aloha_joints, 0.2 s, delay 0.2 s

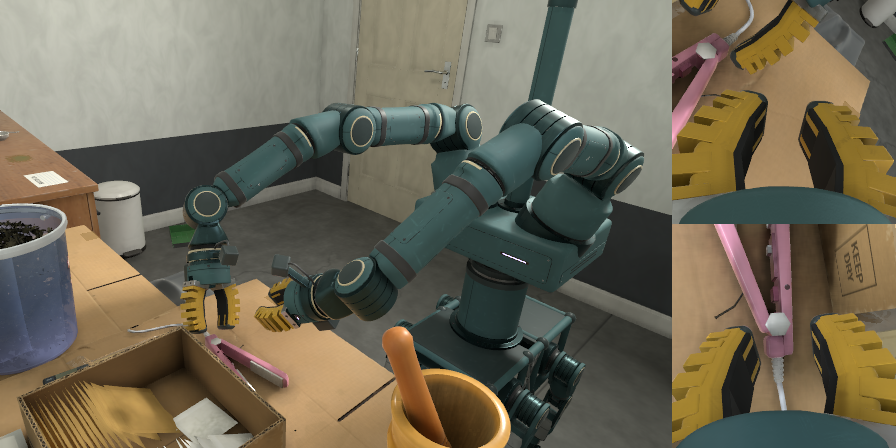R joints 1 78 -16 36 33 55 65, 794 -125 47, 26 50 -83, 96 -2 29, 35. L joints -5 70 -3 64 60 48 84, 717 -61 84, 18 -84 -51, -86 -39 34, 24. Torso joints 26. Camera 1109 463 520, -65 -65 -40, -72 69 6
[-0.091, 1.227, -0.058, 1.113, 1.049, 0.837, 1.470, 0.27, 0.012, 1.355, -0.278, 0.635, 0.576, 0.966, 1.139, 0.40, 0.026]

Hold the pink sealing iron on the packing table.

[-0.091, 1.226, -0.058, 1.114, 1.049, 0.837, 1.470, 0.25, 0.021, 1.391, -0.271, 0.617, 0.579, 0.946, 1.129, 0.37, 0.026]
